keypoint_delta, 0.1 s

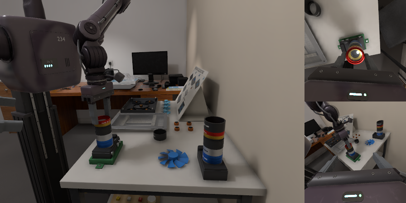R -310 111 349, 65 35 67, 64 22 -74, 110. L -188 211 567, 0 100 0, -40 0 -92, 57. Base. Camera 1166, -1 27 96, 100 4 0

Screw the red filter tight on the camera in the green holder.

R500500500500500500500499500 L500499500477501525525501475 B500500500
